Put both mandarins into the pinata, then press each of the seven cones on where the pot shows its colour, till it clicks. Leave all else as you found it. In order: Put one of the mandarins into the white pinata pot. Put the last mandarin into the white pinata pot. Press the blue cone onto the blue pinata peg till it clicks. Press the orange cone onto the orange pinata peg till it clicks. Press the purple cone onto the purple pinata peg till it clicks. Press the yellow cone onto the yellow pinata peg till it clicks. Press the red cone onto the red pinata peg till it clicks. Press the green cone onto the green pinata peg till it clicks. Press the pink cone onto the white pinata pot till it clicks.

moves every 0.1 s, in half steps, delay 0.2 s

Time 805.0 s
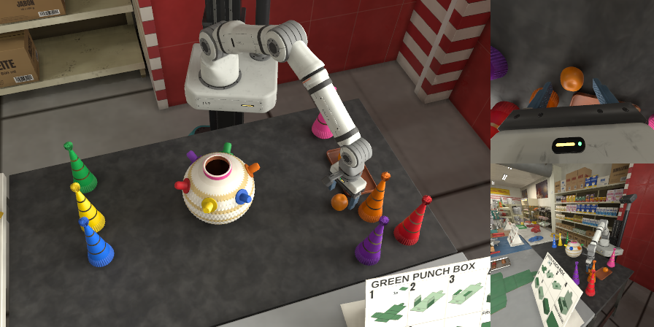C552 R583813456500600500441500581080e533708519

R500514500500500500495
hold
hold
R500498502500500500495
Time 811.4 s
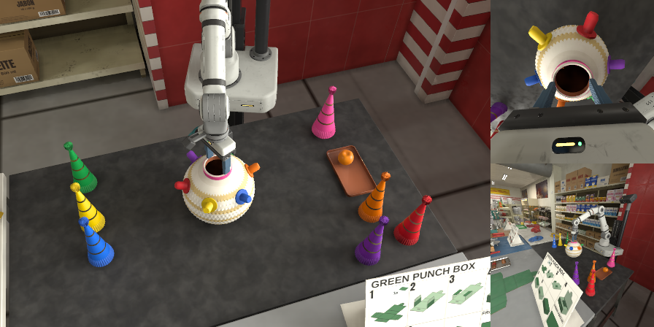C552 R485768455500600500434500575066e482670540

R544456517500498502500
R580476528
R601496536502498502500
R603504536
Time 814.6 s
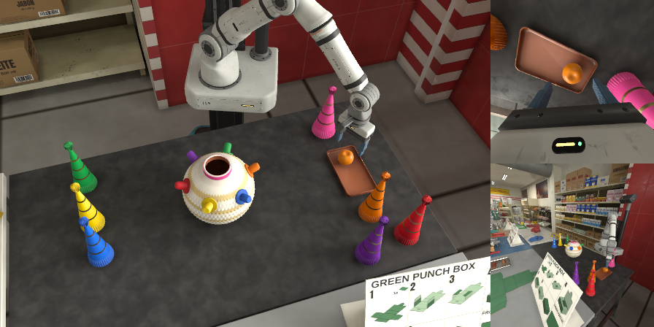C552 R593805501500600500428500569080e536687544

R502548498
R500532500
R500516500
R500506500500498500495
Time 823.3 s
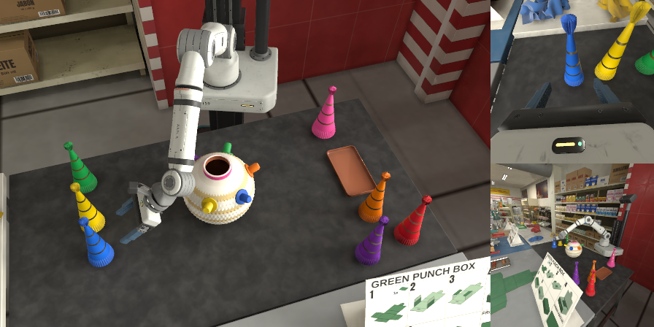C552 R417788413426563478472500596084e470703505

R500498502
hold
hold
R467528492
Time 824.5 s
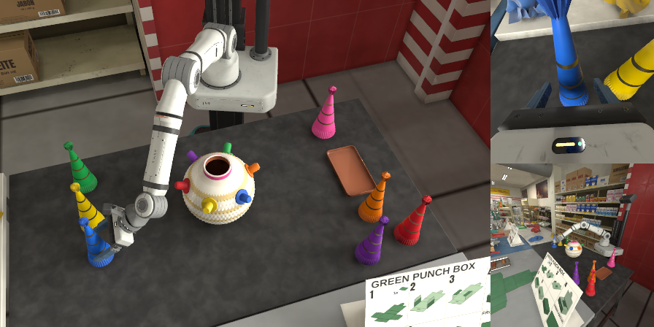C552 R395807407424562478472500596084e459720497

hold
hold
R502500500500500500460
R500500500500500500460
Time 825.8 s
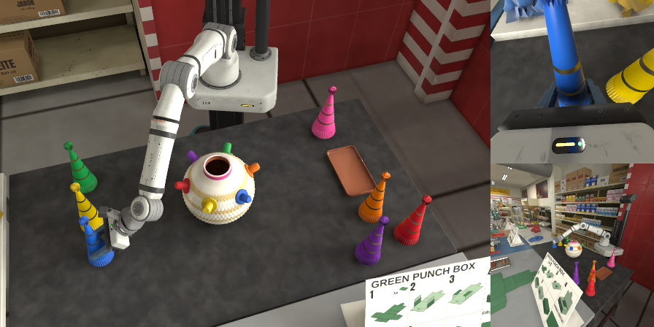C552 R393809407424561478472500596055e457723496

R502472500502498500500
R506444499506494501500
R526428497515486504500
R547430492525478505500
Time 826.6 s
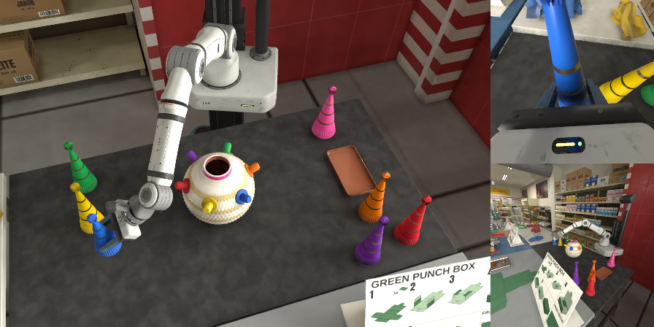C552 R405791404426563477457482588055e462713500

R603456485523478503500
R605458489523478503500
R608462491521478504500
R608466491521478505500
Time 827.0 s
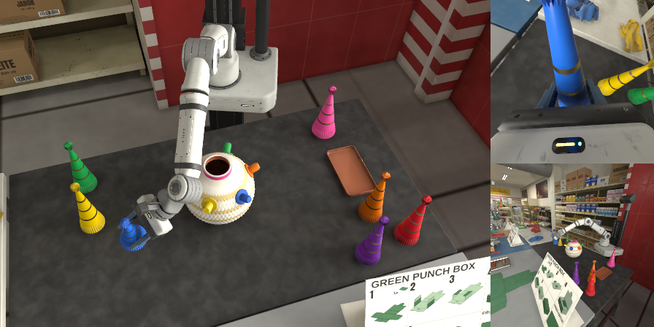C552 R427781401428565475443466575055e473707502

R608468493521478505500
R610472494519478504500
R611474498519478504500
R611478502519478504500
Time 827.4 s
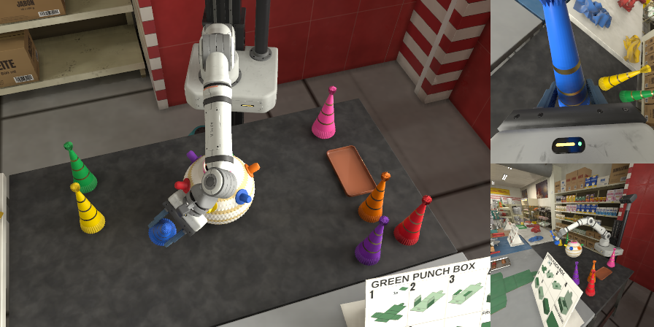C552 R451773399430566473433453558055e484704503

R611480504519478504500
R612482508521478505500
R612484512521478505500
R613488514521476505500
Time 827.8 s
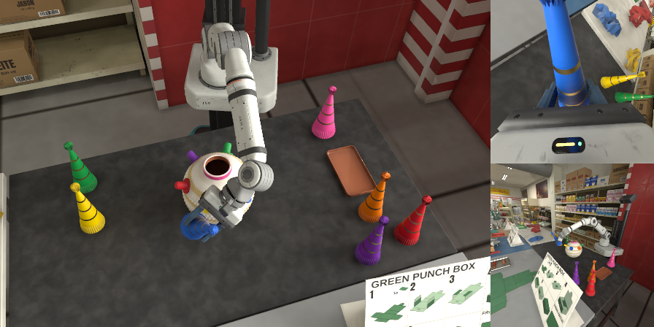C552 R475769400433568471427444539055e495703505

R612494522521476504500
R608502529521476504500
R604510540525478505500
R596518547527476507500
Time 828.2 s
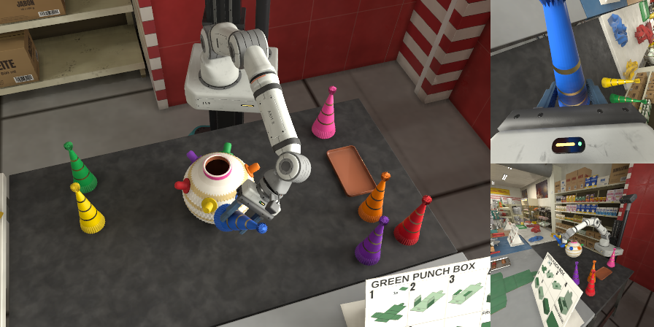C552 R502767405436570470424436513055e508704508

R577528553529476506500
R553532556529478506500
R524528545525484505500
R504520530517490504500
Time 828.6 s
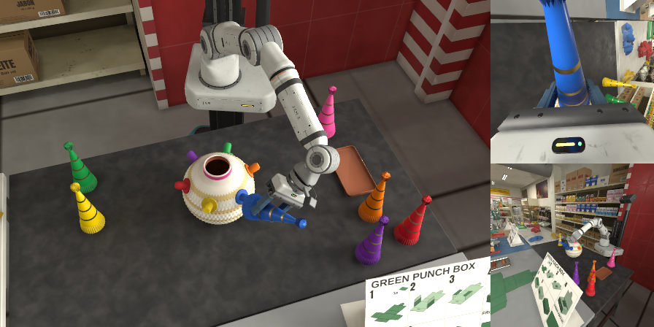C552 R518771415437572473427432490055e515704511

R496508515508496501500
hold
R500500500
hold
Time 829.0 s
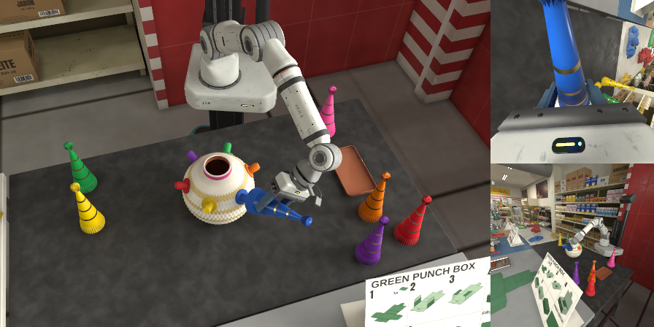C552 R519775420437574476430433478055e517702513

hold
hold
R489506507500498502500
R479514513
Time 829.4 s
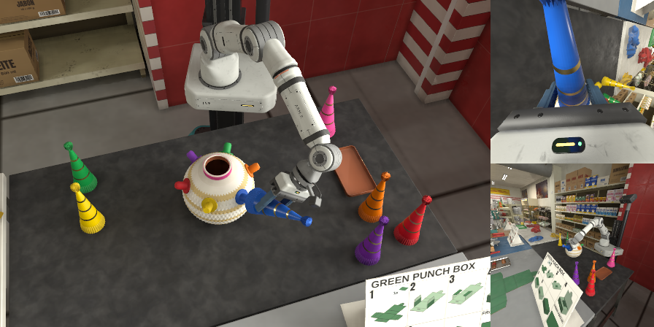C552 R519775420437574476430433478055e517702513

R480514515
R484512514
R484512516
R482512516
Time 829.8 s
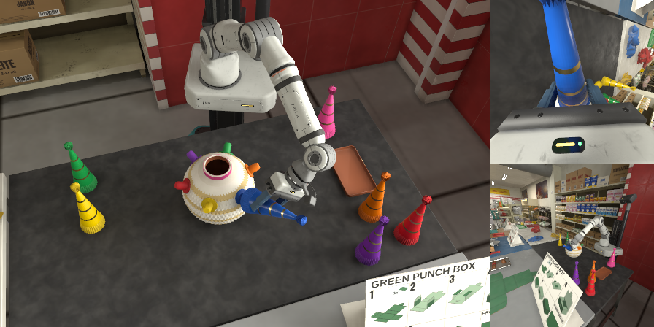C552 R516778422436573476430432477055e515700514

R482512516
R484512516
R486510514
R489508511
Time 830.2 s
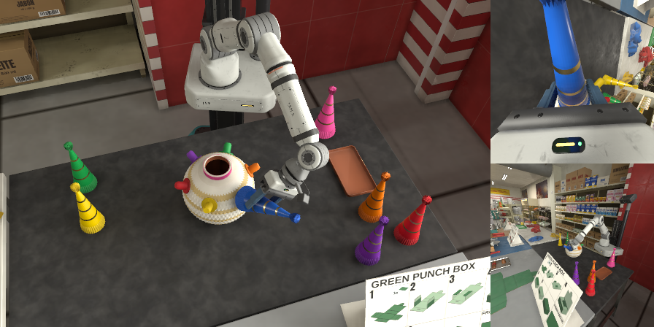C552 R512781426436573476430432477055e513697516

R495504507
hold
hold
R498500502
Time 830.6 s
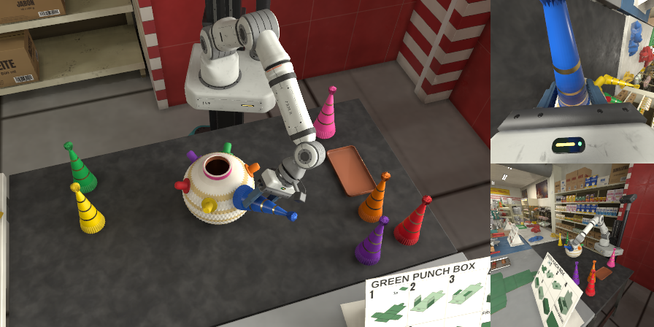C552 R510782427437573475430432477055e513695517

R500498500
hold
hold
R500498500500500500520
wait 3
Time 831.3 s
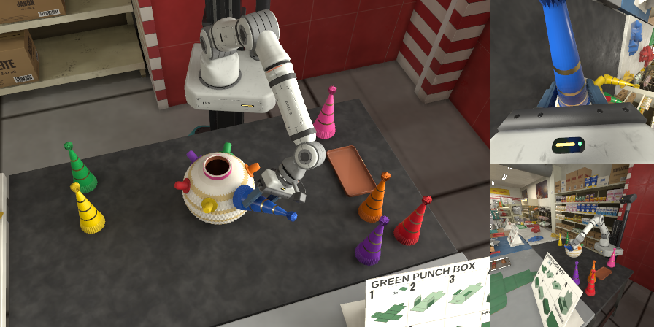C552 R510782427436573476430432477055e513695516

hold
hold
hold
R519478510500500500509
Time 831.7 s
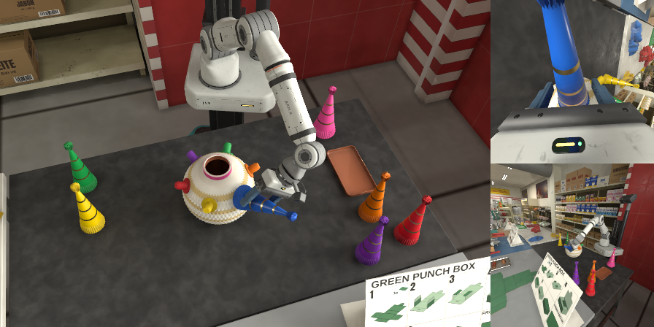C552 R510781427436573476430432477075e513695516

R542454517
R568440526491496491500
R582446530482492482500
R594466541477492477500
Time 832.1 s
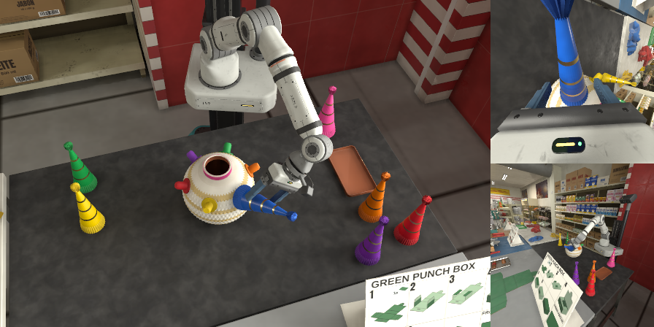C552 R519774430439574473429433478084e515692521

R604492544477492475500
R608512543476490473500
R606522543476490473500
R604528544478490472500
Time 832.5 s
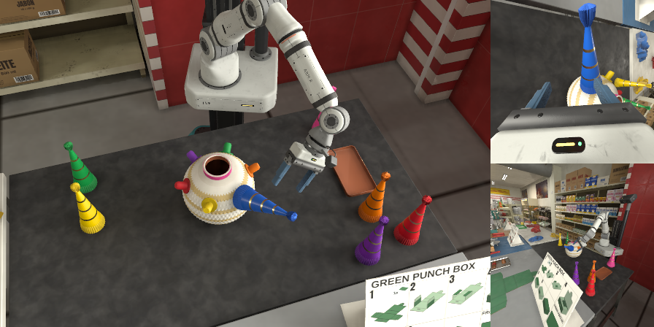C552 R540771439455578456419444484084e518683533

R604532544480488472500
R604532544480488472500
R604532546482488470500
R604532546482488470500
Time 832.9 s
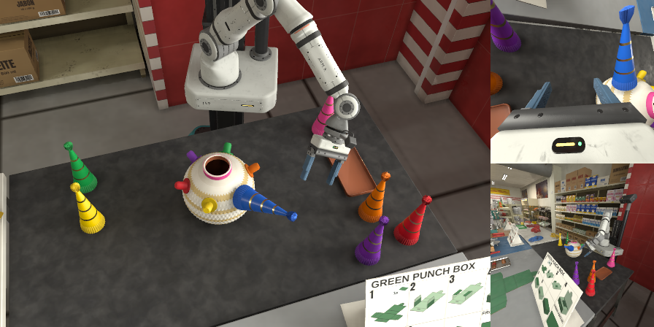C552 R563777449475577441410459485084e524681540

R602530546482488470500
R604528546484488468500
R604526546486486467500
R594524541486486467500
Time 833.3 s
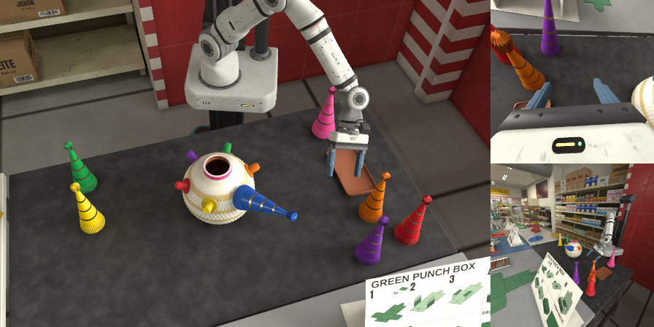C552 R582783458494573431405475482084e529682544

R579518533486486467500
R551512518489490473500
R523506505494494483500
hold
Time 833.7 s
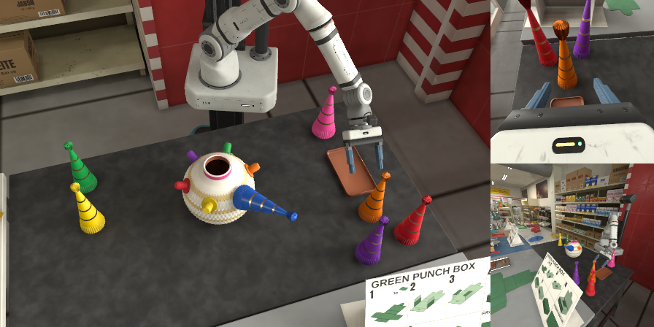C552 R601788466517564425404495474084e535685548

R500498498500498496500
hold
hold
R508528469
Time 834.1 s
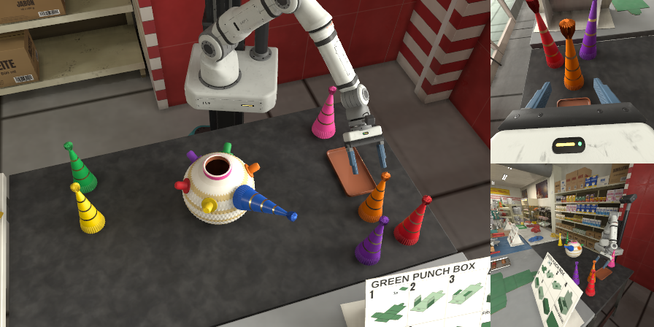C552 R603788466522562424404500472084e536685548

R517556439
R519568429
R517558439498500500500
R514548450
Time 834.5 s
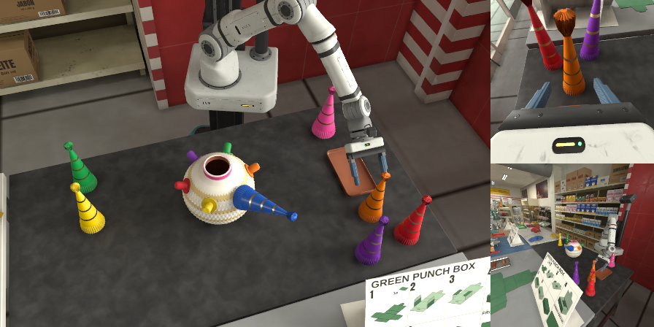C552 R605798456522562425404500472084e541694540

R512544454500500500488
R510532465
R507522477
R505510489
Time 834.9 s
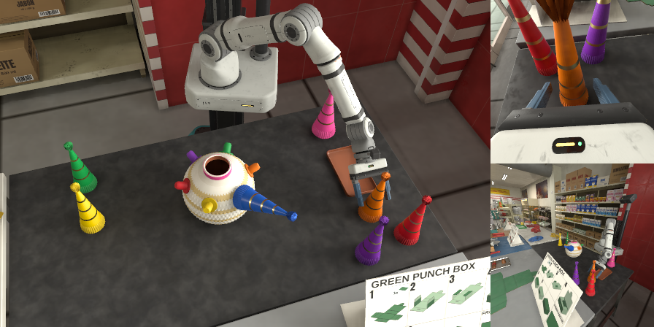C552 R608806447522562424404500472077e544703534

hold
hold
R498500500500500500460
R500500500500500500460
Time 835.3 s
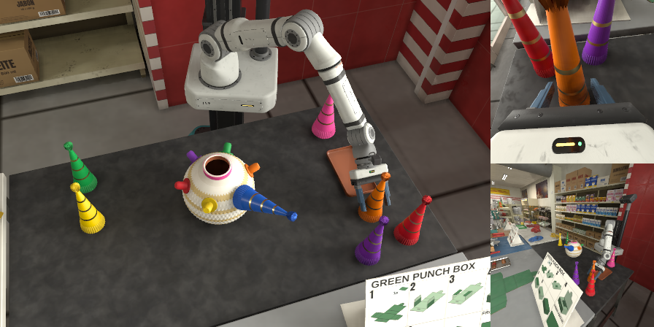C552 R609808445522562424404500472072e545706531

R500500500500500500460
R500500500500500500460
R500500500500500500460
R500500500500500500490
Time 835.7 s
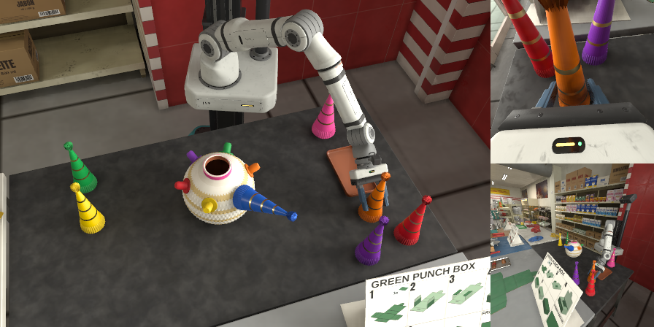C552 R609808445522562424404500472055e545706531

R500500500500500500490
R500500500500500500490
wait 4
R500476500498498502500
R496454500499496506500
R481446506498492516500
R461454513495486527500
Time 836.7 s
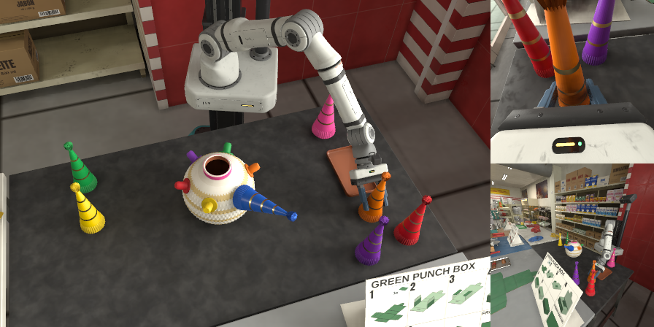C552 R609807444522561424404499472054e545705532

R440460520496484533500
R425460525498486534500
R415462529498486534500
R411464531498486534500
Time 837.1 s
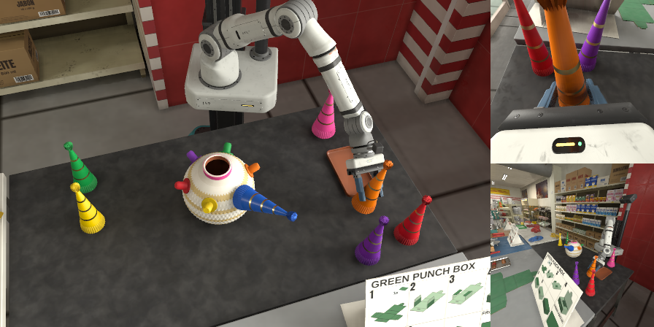C552 R599796448517563425410479462054e536692537

R405464532498486536500
R403464534500488536500
R403466534500488534500
R403466534498488534500
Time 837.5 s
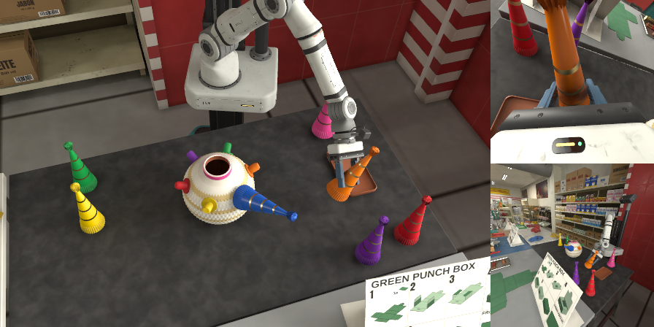C552 R582789453510565425421460454054e528683542

R401466532498488536500
R401466532500488536500
R403468530500488534500
R407470528500486534500
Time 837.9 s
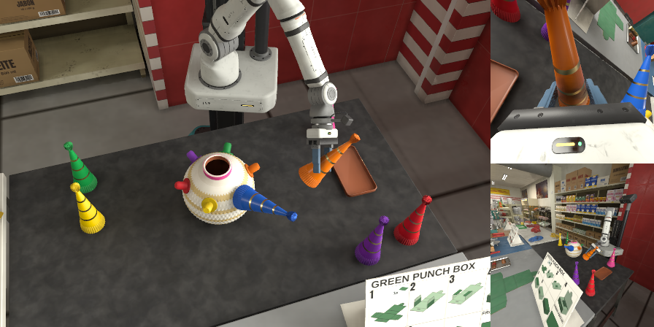C552 R559780461500566425441439447054e514671551

R412478523500486536500
R420486518500488534500
R440496507499492528500
R462504501500494520500
